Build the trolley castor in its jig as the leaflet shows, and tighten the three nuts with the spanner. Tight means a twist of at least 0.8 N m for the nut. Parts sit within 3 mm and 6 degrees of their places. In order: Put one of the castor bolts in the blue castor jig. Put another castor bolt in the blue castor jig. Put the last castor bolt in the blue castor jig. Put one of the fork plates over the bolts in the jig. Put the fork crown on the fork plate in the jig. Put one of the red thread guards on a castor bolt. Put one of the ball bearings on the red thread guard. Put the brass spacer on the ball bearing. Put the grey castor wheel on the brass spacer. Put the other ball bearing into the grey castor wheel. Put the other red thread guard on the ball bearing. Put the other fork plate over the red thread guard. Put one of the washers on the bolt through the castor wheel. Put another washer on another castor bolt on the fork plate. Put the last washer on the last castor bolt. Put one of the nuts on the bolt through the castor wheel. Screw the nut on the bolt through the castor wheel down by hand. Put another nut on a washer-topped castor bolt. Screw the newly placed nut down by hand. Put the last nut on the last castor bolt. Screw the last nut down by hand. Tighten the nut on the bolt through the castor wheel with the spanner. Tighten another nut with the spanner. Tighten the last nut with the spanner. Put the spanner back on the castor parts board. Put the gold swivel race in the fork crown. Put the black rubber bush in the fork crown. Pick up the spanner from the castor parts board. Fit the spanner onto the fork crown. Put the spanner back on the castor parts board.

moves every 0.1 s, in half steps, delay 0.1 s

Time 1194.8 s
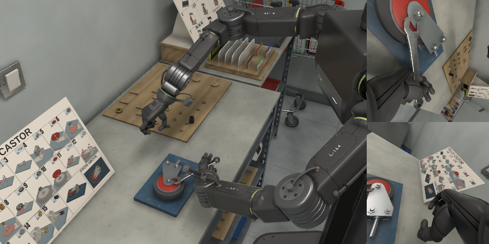C537 R475699496500600500412500452015t514520591i514559591m505536562r491534556l482533550e542634564 L519712482528478593527408470000t513445597i519459603m504467601r492465549l482465545e564662393

Li500498501l501501501
Lt499513506i500498501r500500501l500501501
Ll500500501
Lt499514507i500498501r500500501
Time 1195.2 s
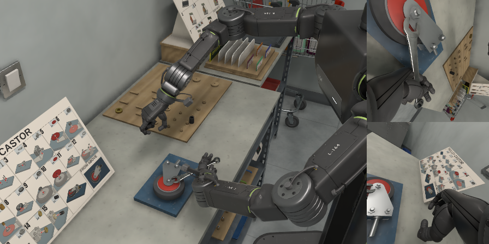C537 R475699497500600500412500452015t514520591i514559591m505536562r491534556l482533550e542634564 L519712482531479593527408470000t513445597i520458604m504467601r492465551l482467546e563662393

L501496501498500504500
L501496501499500508500
L501500501498500513500t500512505i499500500m501495503l500500501
L501506501498502513500
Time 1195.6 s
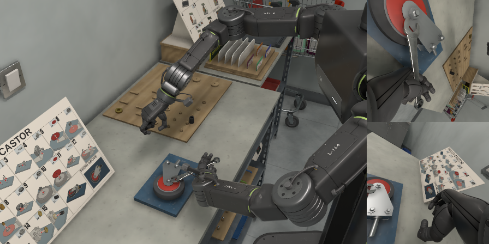C537 R475699497500600500412500452015t514520591i514559591m505536562r491534556l482533550e542634564 L519712483531480593529409471000t513445598i520457605m504467601r492465552l482466547e563662393

hold
hold
hold
hold
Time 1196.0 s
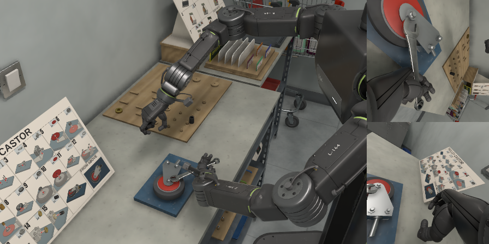C537 R475699497500600500412500452015t514520591i514559591m505536562r491534556l482533550e542634564 L519713483533482593533410471000t513444598i520458605m504467602r492465552l482466547e564662393

L501498499501498504500
L501498499504496510500
L501502499505496514500
L503506497506496513500
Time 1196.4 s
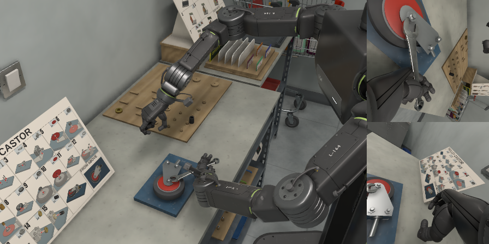C537 R475699497500600500412500452015t514520591i514559591m505536562r491534556l482533550e542634564 L518713483532482593537412471000t513445598i520458605m504467602r492465552l482466547e564663393

hold
hold
L500498500500500503500
hold
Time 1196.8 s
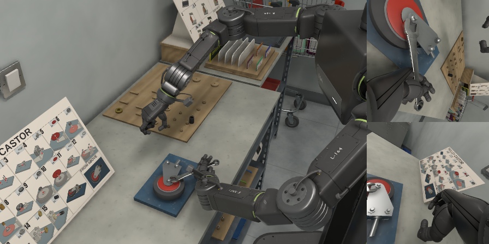C537 R475699496500600500412500452015t514520591i514559591m505536562r491534556l482533550e542634564 L518714482532482593541414469000t513445598i520458605m504467602r492465552l482466547e566665393

hold
hold
L501500501
L499500501501500501500
L497500500501500504500
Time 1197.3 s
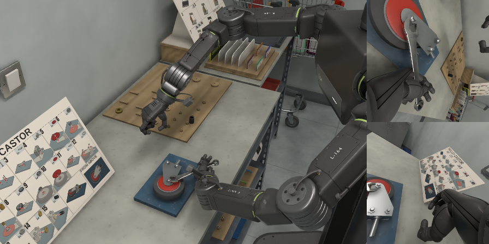C537 R475699496500600500412500452015t514520591i514559591m505536562r491534556l482533550e542634564 L518714482532482593542415469000t513445598i520458605m504467602r492465552l482466547e566665393

L496500498501498504500
L496502498501498504500
L495502497503500503500
L494502500503500503500
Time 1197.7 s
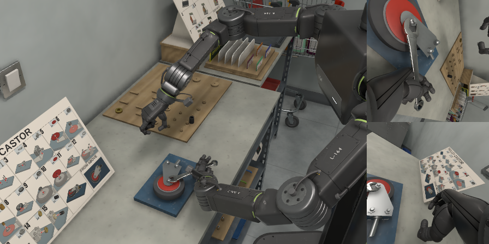C537 R475699497500600500412500452015t514520591i514559591m505536562r491534556l482533550e542634564 L517714482532482593544416469000t513445598i520458605m504467602r492465552l482466547e566666394

L494502500
L494500500500500503500
L496500498
L496498498
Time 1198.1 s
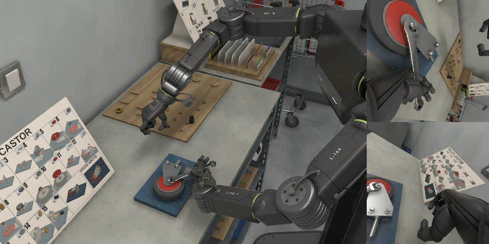C537 R475699497500600500412500452015t514520591i514559591m505536562r491534556l482533550e542634564 L516715482532481593545417468000t513445598i520458605m504467602r492465552l482466547e566667395

hold
L500498500
hold
hold
hold
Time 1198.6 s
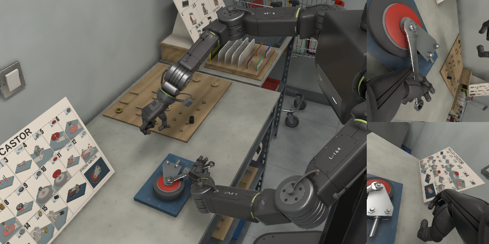C537 R475699497500600500412500452015t514520591i514559591m505536562r491534556l482533550e542634564 L515715482532482593545417468000t513445598i520458605m504467602r492465552l482466547e566667395

L501496499t499516507i500498501m501492504r500501501
Lt499523508i501494501m501487504r500501502l500500501
L501496499499498499500t500526506i501492500m501487502r500501503
L498498494498490491500t500527506i501492500m501483504r500500502l500500501
L494498490494480481500i501490502r500500502l500500501
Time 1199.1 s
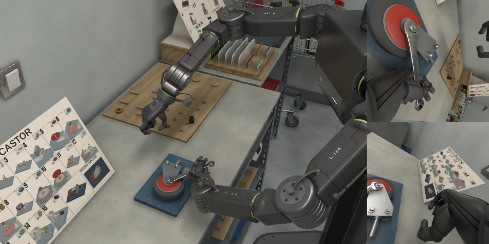C537 R475699497500600500412500452015t514520591i514559591m505536562r491534556l482533550e542634564 L515715481532482593545416468000t514445596i520458603m504466599r492466554l482466548e566666395

L492496485492474475500t499527509i501487503m501483507
L493496483492472473500t499526510i502485504
L494496484492470473500i501483504m501483508l501501501
L494496487492470473500i501481505
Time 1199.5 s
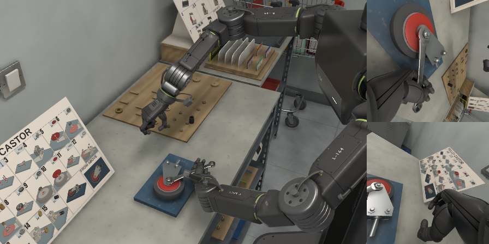C537 R475699496500600500412500452015t514520591i514559591m505536562r491534556l482533550e542634564 L513714479514482597536409478000t514447595i519458602m504467597r492466556l482466549e567664391

L496498490492470473500i501480505m501483508
L495500491492472473500i501488503
L496502490492472473500i501492502
L496504490490472471500i501493502m501483508
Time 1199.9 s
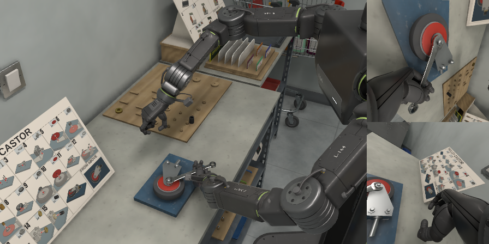C537 R475699497500600500412500452015t514520591i514559591m505536562r491534556l482533550e542634564 L511715477493486599523403488000t513448595i519456603m504465598r492466556l482467550e566659387

L498504491490470471500t499524509m501484507
L499504493492470473500
L501504492492472473500
L502504493492474473500
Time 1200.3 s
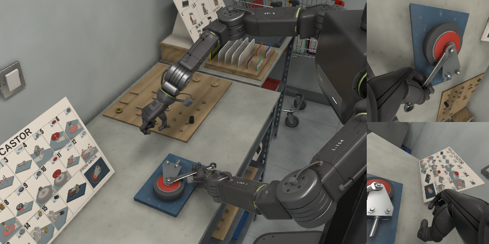C537 R475699497500600500412500452015t514520591i514559591m505536562r491534556l482533550e542634564 L509716476474494596507400496000t513450596i519458602m504464598r492466555l482467550e563652386

L502502493494480481500
hold
Lt500522508
Lt500526508i502488504
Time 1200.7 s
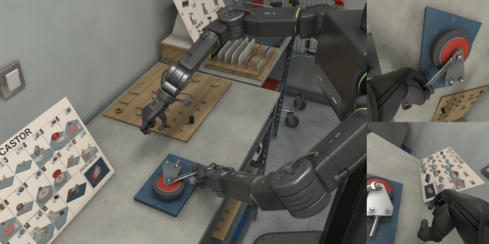C537 R475699497500600500412500452015t514520591i514559591m505536562r491534556l482533550e542634564 L509716475464500593497400499000t513453597i519459602m504464598r492466555l482467550e559646387

Lt500530508i502486504
Lt500520508i501489504m501491508
L500502497t500517507i501491503m501493508
L501504499i501492503
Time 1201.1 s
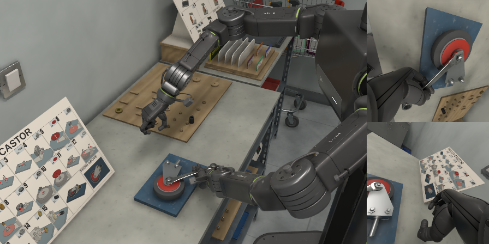C537 R475699497500600500412500452015t514520591i514559591m505536562r491534556l482533550e542634564 L509717475464500593497400499000t513454598i519458603m504464598r492466555l482467550e559646387

L501504499t500508504i500497502m501491505r500500499
L503504497t501498499i499501499m500495502r500500498l500500498
L502504496500502500500t502491495i499505498m500499501r500500498
L503502495500504500500m500499501r500500498l501500498
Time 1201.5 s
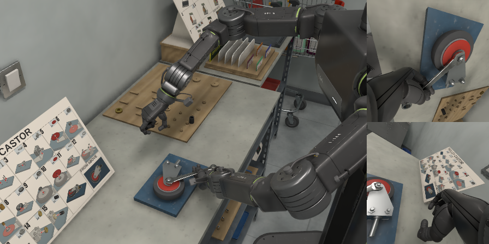C537 R475699497500600500412500452015t514520591i514559591m505536562r491534556l482533550e542634564 L509717474464500593497400499000t513453598i519460602m504465598r492466554l482467549e560647387

Lt503491495i499505498m500500501r500500498l501500498
L502500496r500500498
Lm500500501r500500498l500500498
Lr500500498l500500498
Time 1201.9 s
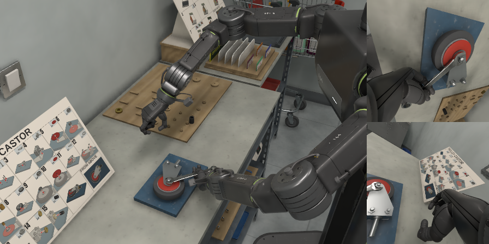C537 R475699497500600500412500452015t514520591i514559591m505536562r491534556l482533550e542634564 L509718474465500594497400499000t513453598i519460603m504465599r492465551l483467547e560648387

Li498505498r500500498
Lr500500498l500499498
Lm500500501
Lt503491495i498506497r500499498
Ll500499499
Lr500499498
L503498495499506499500
L505498490499512499500
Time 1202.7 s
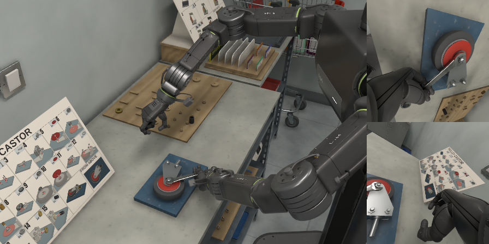C537 R475699497500600500412500452015t514520591i514559591m505536562r491534556l482533550e542634564 L509718474465500594497400499000t512453598i518460603m504466599r492463548l482465543e560648387

L505500490500512500500l500499500
hold
hold
L502498496
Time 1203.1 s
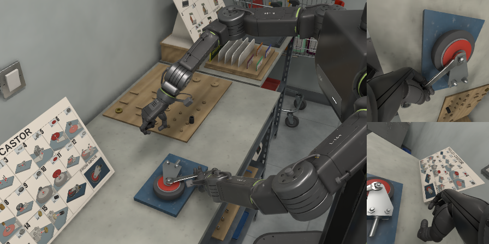C537 R475699497500600500412500452015t514520591i514559591m505536562r491534556l482533550e542634564 L510718473471500596497400499000t512453598i518460603m504466599r492463547l482465543e560648386

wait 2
L503498492500506500500
L505498488500512500500
L505500488500512500500e496492501
Le494492502
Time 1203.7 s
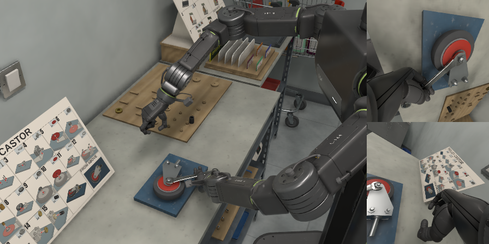C537 R475699497500600500412500452015t514520591i514559591m505536562r491534556l482533550e542634564 L510718472474500597497400499000t512452598i518460603m504466599r492463547l482465543e561648386

hold
hold
hold
L504500486500506500500
